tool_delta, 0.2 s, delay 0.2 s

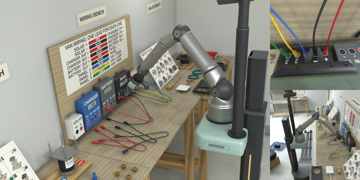R -117 857 1953, -52 81 26, -45 0 -89, 13. Base. Camera 951, -3 39 92, 100 8 0

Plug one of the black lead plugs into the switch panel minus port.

R480500512500500500487
